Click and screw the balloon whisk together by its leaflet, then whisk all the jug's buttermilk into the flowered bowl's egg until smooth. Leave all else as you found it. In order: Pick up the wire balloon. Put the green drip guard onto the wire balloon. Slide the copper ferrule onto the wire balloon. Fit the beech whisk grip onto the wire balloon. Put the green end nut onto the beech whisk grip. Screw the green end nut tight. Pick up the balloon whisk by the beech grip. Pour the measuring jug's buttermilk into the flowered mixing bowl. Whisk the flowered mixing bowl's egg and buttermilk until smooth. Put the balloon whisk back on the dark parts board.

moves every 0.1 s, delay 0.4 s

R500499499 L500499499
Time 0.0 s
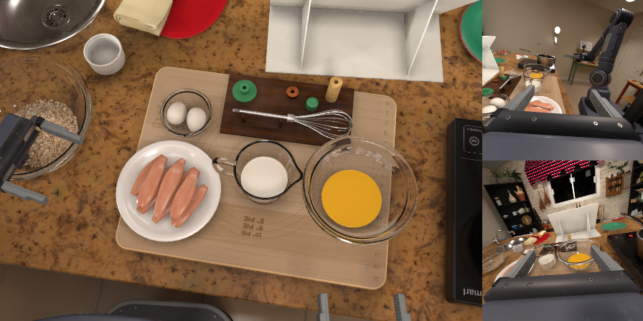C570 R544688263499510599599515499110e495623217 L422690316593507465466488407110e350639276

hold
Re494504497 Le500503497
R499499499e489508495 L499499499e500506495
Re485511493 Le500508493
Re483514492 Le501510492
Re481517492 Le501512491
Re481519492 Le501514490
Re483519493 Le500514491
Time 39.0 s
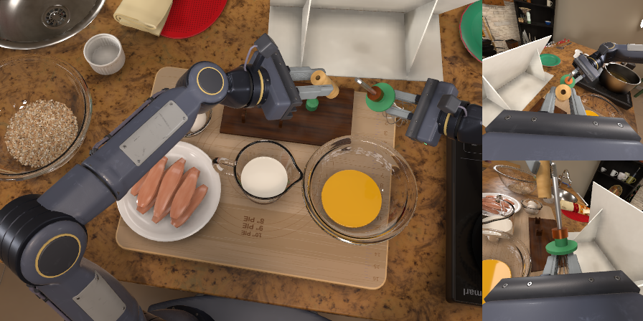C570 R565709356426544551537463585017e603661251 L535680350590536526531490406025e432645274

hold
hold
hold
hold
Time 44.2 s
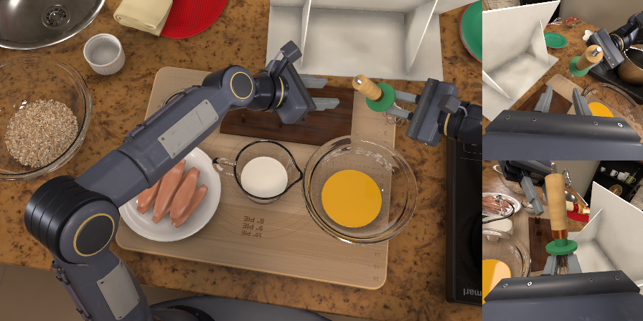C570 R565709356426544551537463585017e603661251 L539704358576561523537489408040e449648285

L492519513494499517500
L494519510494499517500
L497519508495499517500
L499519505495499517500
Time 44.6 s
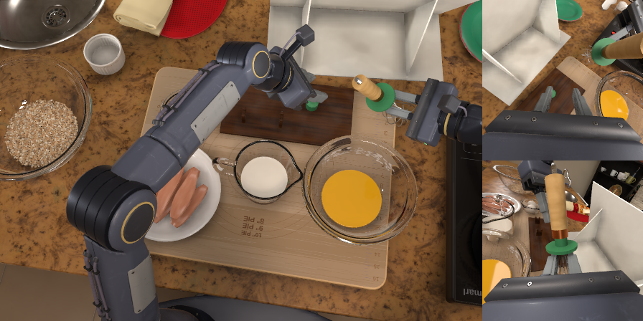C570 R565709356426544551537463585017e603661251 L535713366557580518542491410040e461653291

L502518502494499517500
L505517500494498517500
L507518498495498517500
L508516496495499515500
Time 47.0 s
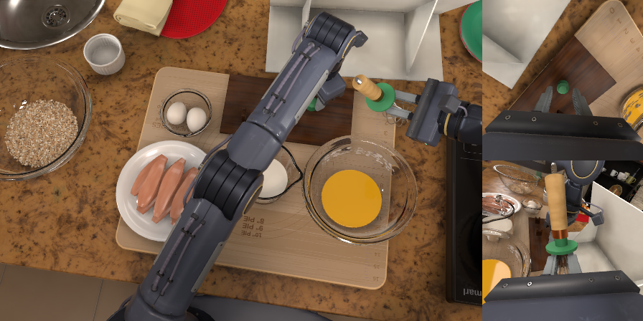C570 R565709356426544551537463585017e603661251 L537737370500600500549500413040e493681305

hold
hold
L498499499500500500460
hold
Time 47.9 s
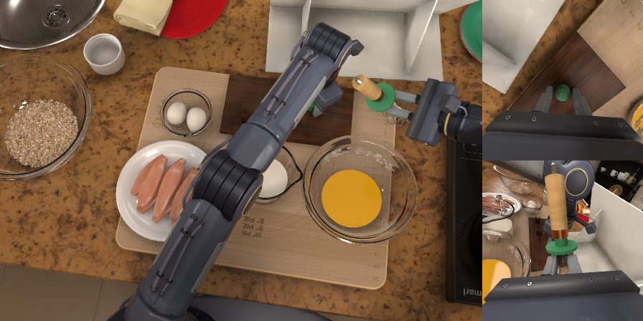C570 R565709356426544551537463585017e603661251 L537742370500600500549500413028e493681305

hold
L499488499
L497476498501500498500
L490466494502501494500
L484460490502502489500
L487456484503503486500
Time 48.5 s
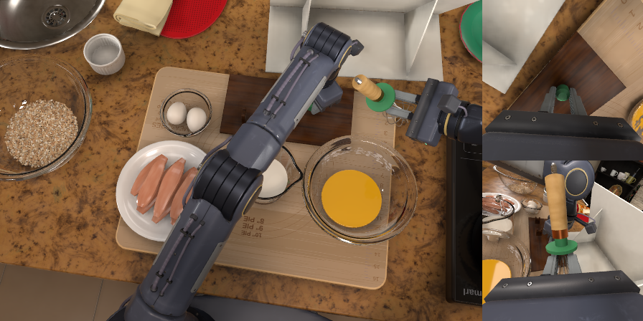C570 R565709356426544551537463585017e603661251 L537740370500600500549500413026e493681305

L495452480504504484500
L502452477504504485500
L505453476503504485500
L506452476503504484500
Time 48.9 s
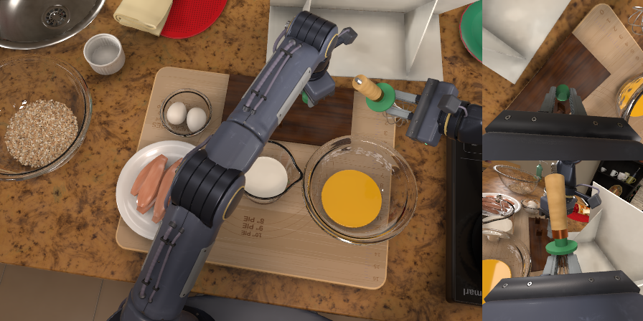C570 R565709356426544551537463585017e603661251 L532721365518598504545496411026e481664298

L506453477503503484500
L506454477504503485500
L505460480503503487500
L503469485502503490500
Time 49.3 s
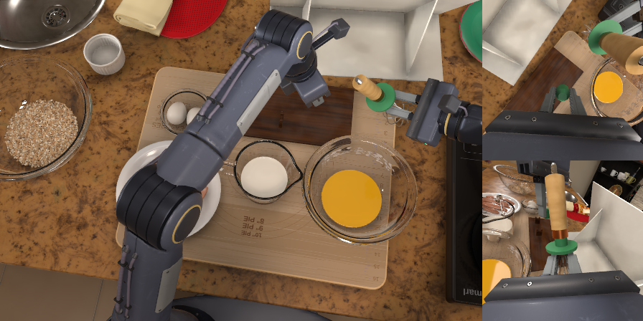C570 R565709356426544551537463585017e603661251 L535703356537592507539491408026e468652287

R499499499 L501481490501502494500
L500490494501501497500
hold
hold
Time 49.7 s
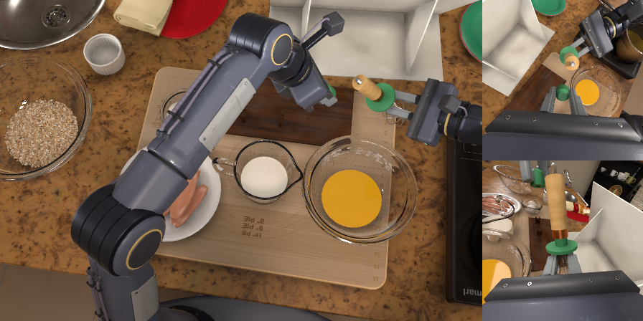C570 R565709356426544551537463585017e603661251 L537685348556583509532489406026e459646280

hold
hold
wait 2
L505495502500500499500
L512490505
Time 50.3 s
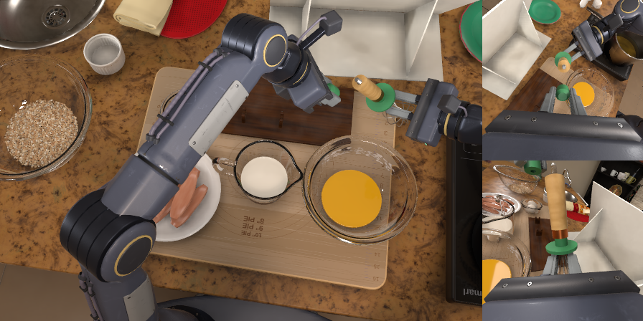C570 R565709356426544551537463585017e603661251 L537684347557582509532489406026e457645279

L516487507
L517487508
L514492506499500499500
L509499502
L505503501
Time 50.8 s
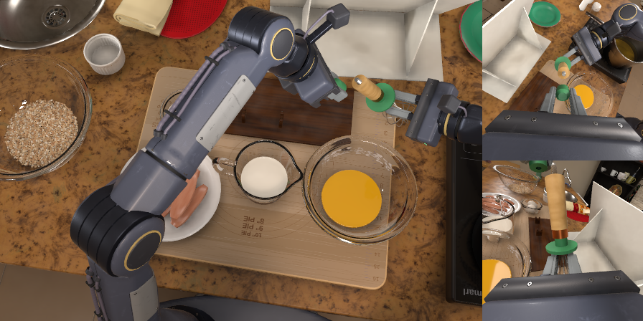C570 R565709356426544551537463585017e603661251 L542680349557581509532488406026e462647282

L503503500
L502503499
hold
hold
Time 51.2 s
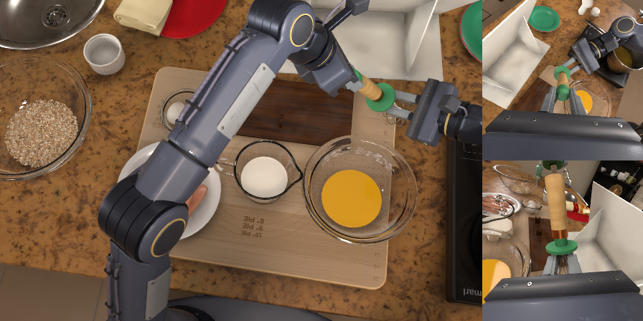C570 R565709356426544551537464585017e603661251 L547679351558581508532487406026e467650285

L498499499
L497497498
L498499499
L500501499
L501503499
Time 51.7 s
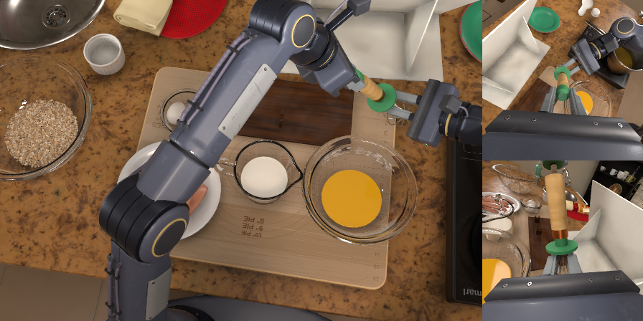C570 R566709356426544551537464585017e604661251 L547679351558581509532487406026e467650285

L501503499
hold
hold
hold
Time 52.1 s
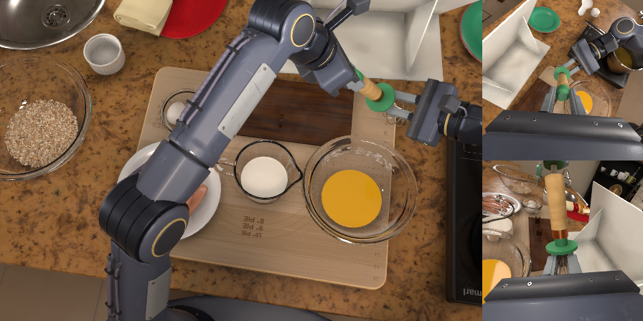C570 R565709356426544551537463585017e603661251 L548679351558581508532487406026e467650285

L500501499
L501503500
L502504500
L502503499502503500500
L501502498513518502500
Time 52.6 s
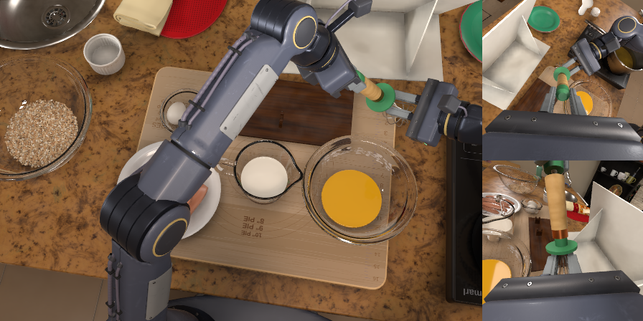C570 R565709356426544551537463585017e603661251 L548680351558581509532487406026e467650285

L500501499524534504500
L500501499529541504500
L500501499530543504500
L500501499530544505500
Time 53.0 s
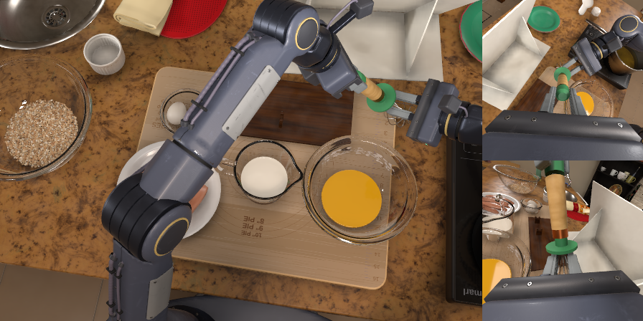C570 R566709356426544551537463585017e604661251 L549681352558581509527491404026e467650286

L500501499530544505500
L500501499529542504500
L500501499530543504500
L500500499530544504500
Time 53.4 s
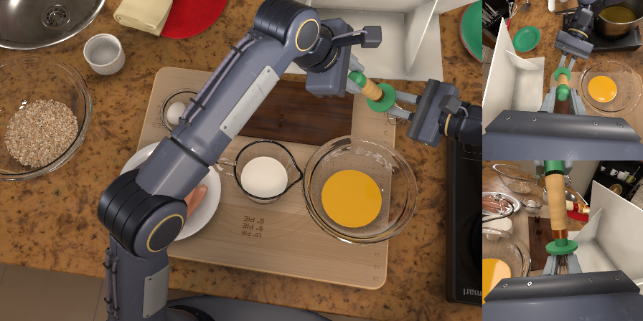C570 R565709356426544551537463585017e603661251 L549681352557581509460538416026e466651288

L501500499530544505500
L500500499530542505500
L500501498530543504500
L500500498530543504500
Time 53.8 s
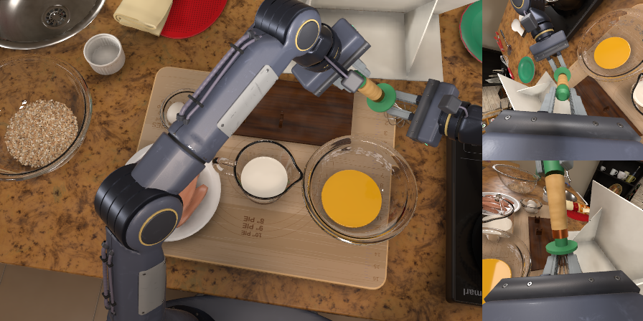C570 R565709356426544551537464585017e603661251 L549681352558581509421558479026e464653290

L500500498529543504500
L500500498529542504500
L500501498529542504500
L500500498530544505500
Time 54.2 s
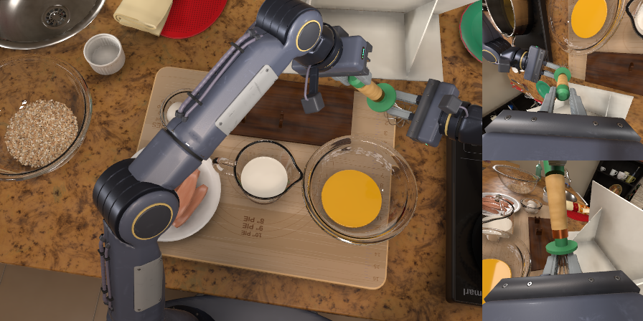C570 R565709356426544551537464585017e603661251 L549681352557581509425548546026e462654292

L500500498530543504500
L500501498530543504500
L500500497529542504500
L500500497530544505500e496508510
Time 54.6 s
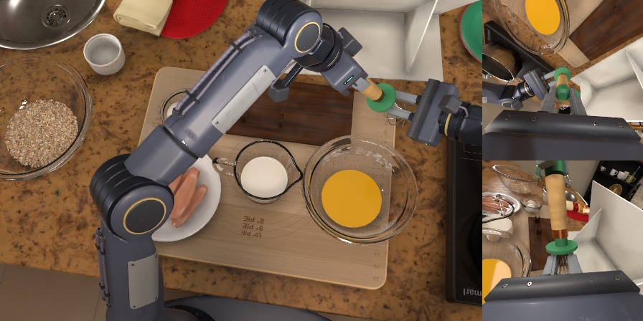C570 R565709356426544551537464585017e603661251 L549681352557582509469510595026e461655294

L500501498529543505500
L499501498529543504500
L499501498529543504500
L499500498530544505500
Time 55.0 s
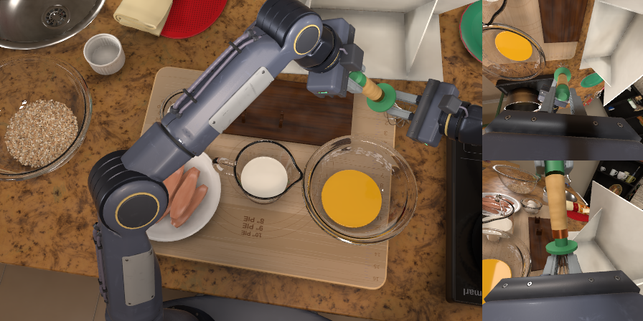C570 R565709356426544551537464585017e603661251 L549681352557581510532467589026e459656297

L499501498529543505500
L499501498529543504500
L499501499528540504500
L499501499517525502500
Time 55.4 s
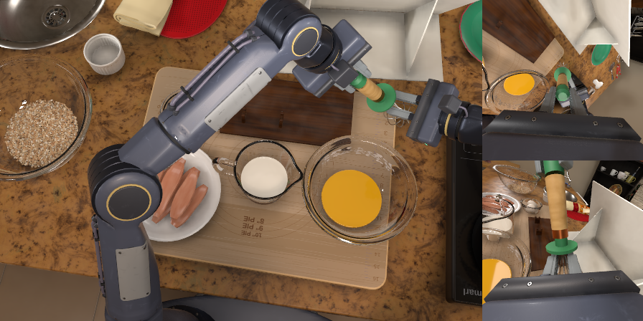C570 R565709356426544551537464585017e603661251 L549681351558581510576442530026e457659300

L499501498506509500500
L499500498501502500500
hold
hold
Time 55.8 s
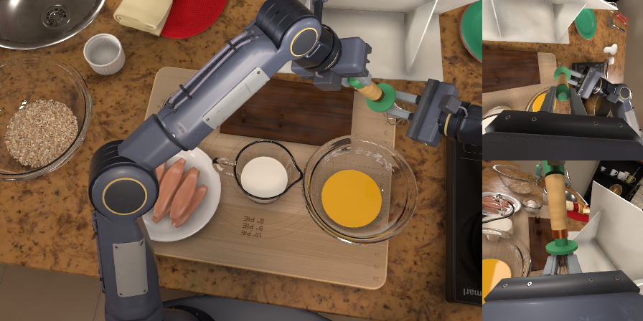C570 R565709356426544551537463585017e603661251 L549681351558581509577450460026e456660302

L500501499500500500510
L500501499500500500509
hold
hold
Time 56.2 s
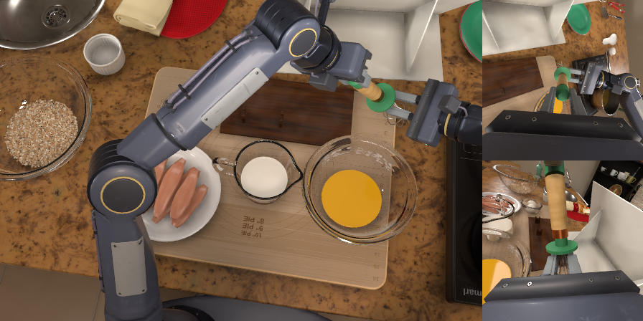C570 R565709356426544551537463585017e603661251 L549681351558581509576451456026e456660302

L499499499497497499500
L499498499487481497500
L499498499475465496500
L499498498470458495500
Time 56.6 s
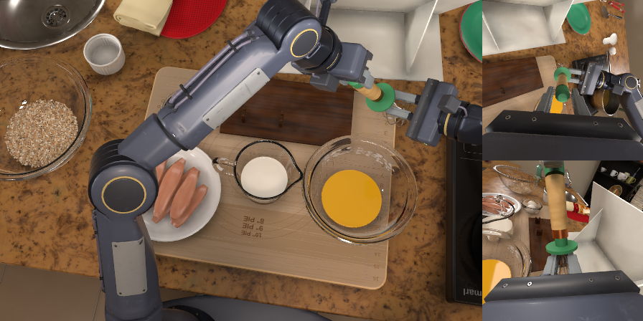C570 R565709356426544551537463585017e603661251 L549682351558581509576451456035e456660302

L498499499469456495500
L499499499469456496500
L499499499468455495500
L499499499469456495500
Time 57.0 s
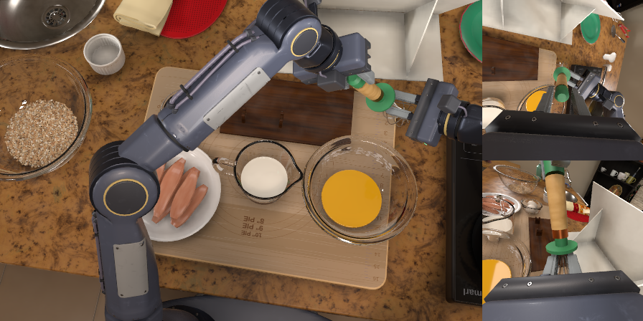C570 R565709356426544551537463585017e603661251 L549681351558581509579441518035e457659300

L498499499469456495500
L499499499468456495500
L499499500468456495500
L498499500469457495500
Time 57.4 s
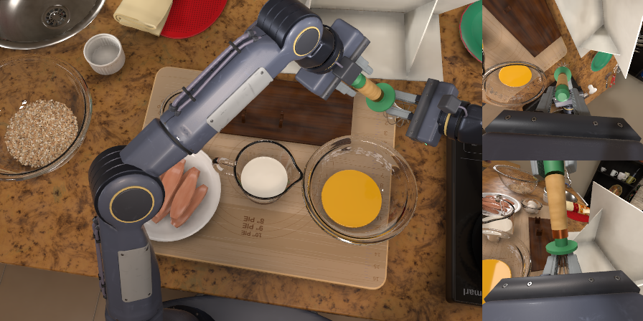C570 R565709356426544551537463585017e603661251 L549681351558581509546458579035e458657297

L499499499470457495500
L498499499469456496500
L498499499469456496500
L498500500469456495500
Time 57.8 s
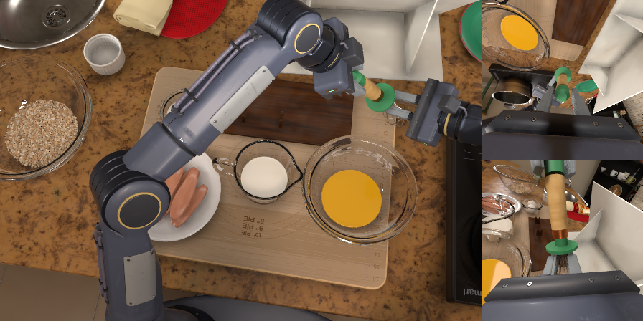C570 R565709356426544551537463585017e603661251 L549681352558581509482502598035e460655295

L499500499469456495500
L498500499468456495500
L498499499469457495500
L498499499469456495500
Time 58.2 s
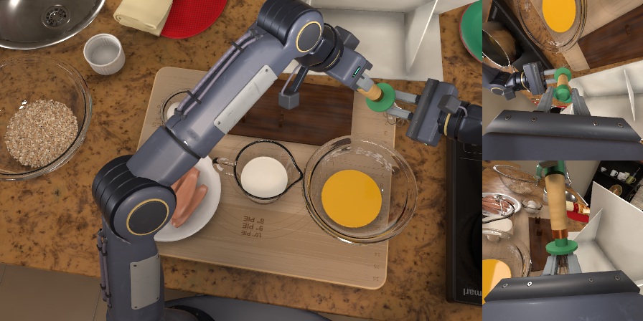C570 R565709356426544551537463585017e603661251 L549681352557582509429544555035e462654293

L498499498469455495500
L498499498469456495500
L498499499469456495500
L499500499469456495500
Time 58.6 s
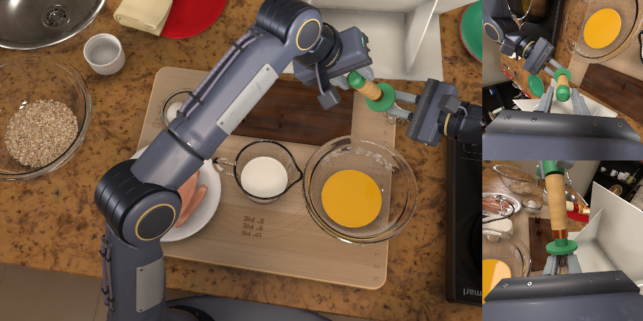C570 R565709356426544551537463585017e603661251 L549681352557581508425557467035e464653290

L499500498469455495500
L498499498469456495500
L498499498468456495500
L499500499468456495500
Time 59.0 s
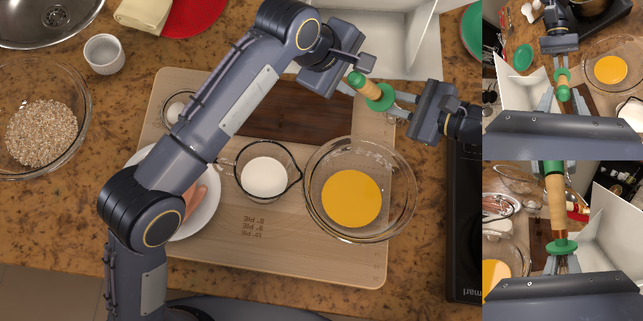C570 R565709356426544551537463585017e603661251 L549682352558581508464534413035e466652288

L499499499472459496500
L499499499482474497500
L499499498494491499500
hold
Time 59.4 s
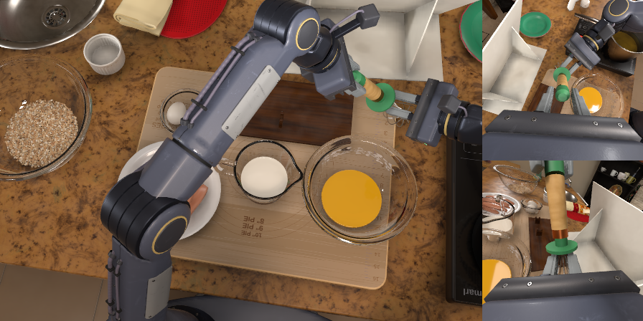C570 R565709356426544551537463585017e603661251 L549682352558581508537483409035e468651286

L498499499500500500465
hold
L499499499
hold
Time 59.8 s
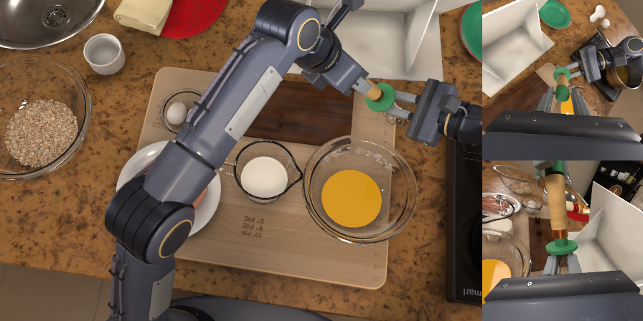C570 R565709356426544551537463585017e603661251 L549682351558581509550473418035e469650285

hold
hold
L499499499503503500500
L498499499514519502500
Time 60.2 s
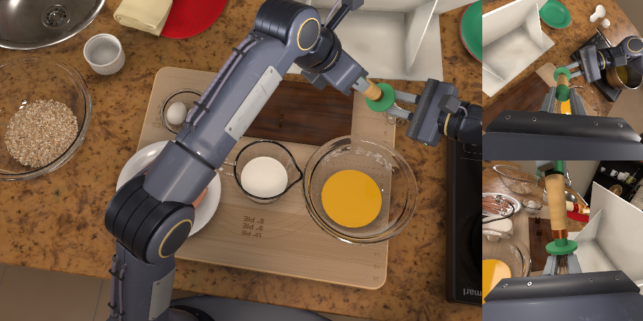C570 R565709356426544551537463585017e603661251 L549682351558581509550473418026e469650285

L498499499525535503500
L499500500530542504500
L499499500531543504500
L499499500531544504500
L499499499531544504500
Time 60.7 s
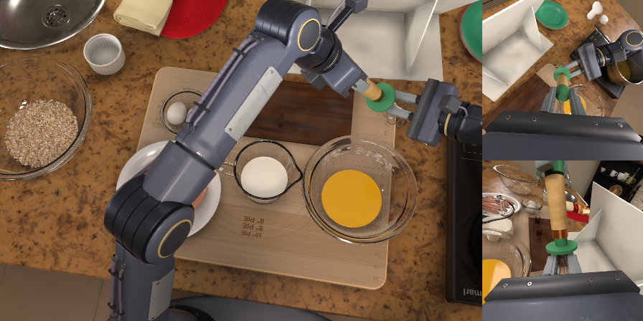C570 R565709356426543551537463585017e603661251 L549682351557581509533487406026e468651286

L500499499531544504500
L500498499531545504500
L500499499531545504500
L499499499531545504500
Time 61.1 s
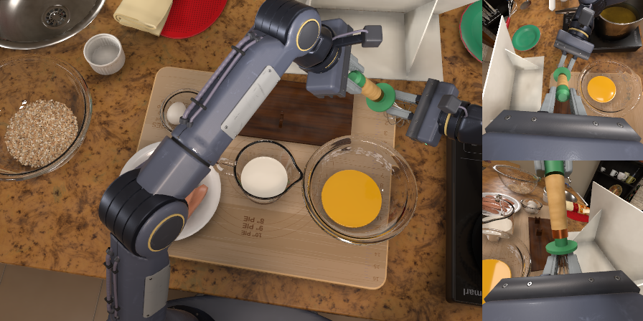C570 R565709356426544551537463585017e603661251 L549682352557581509469532411026e466651288

L499499498530543504500
L500499499531543504500
L500499498531545504500
L500499498530544504500
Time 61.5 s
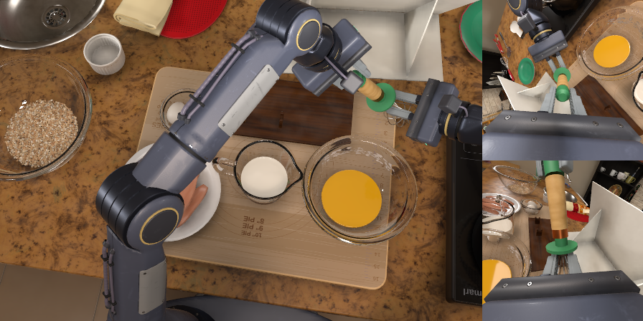C570 R565709356426543551537464585017e603661251 L549682352557582509420558483026e464653290

L500499498531545504500
L500499498531545504500
L500499498531544504500
L500499498530544504500
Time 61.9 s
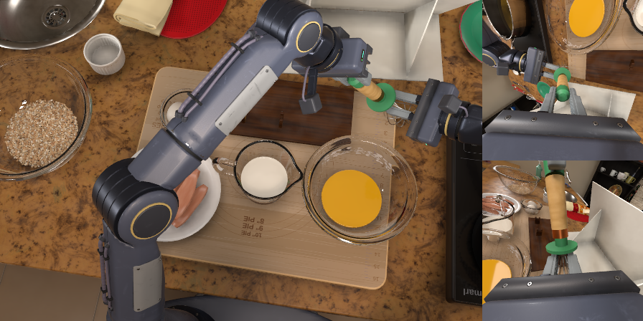C570 R565709356426544551537464585017e603661251 L549682352557582509427546550026e462654292

L499499498530544504500
L499499497530544504500
L499499497531545505500
L499500497531545505500
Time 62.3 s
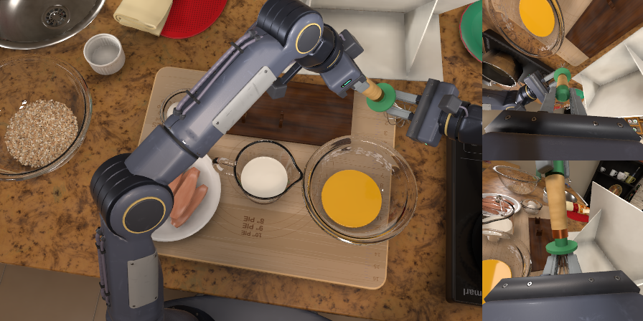C570 R565709356426543551537464585017e603661251 L549681352557582510478504597026e460655295

L499500498530544505500e496508510
L499500498530544505500
L498500499531545505500
L498500498531545504500
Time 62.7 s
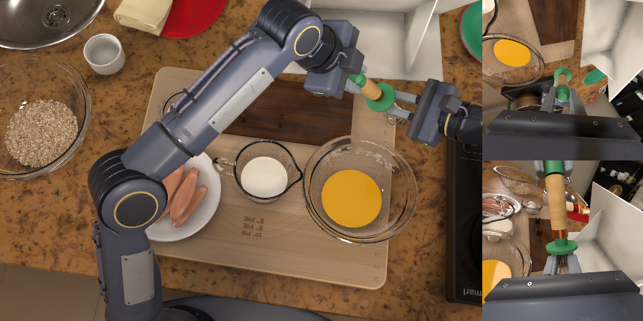C570 R565709356425543551537464585017e603661251 L549681351557581510549456575026e458656297

L498500498531545504500
L499500499528541504500
L499499499517525503500
L499499499506510501500
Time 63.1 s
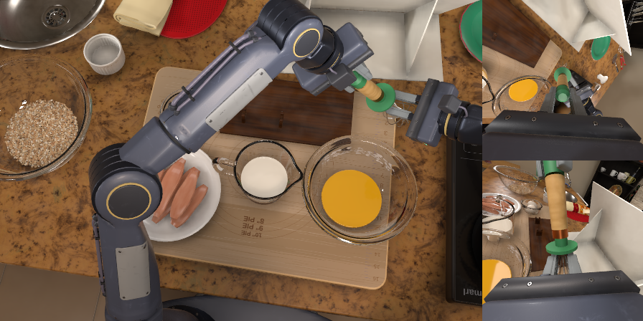C570 R565709356426544551537463585017e603661251 L549682351558581510581442503026e456659300

L499499498
hold
L499499498500500499510
L499499498500500499509
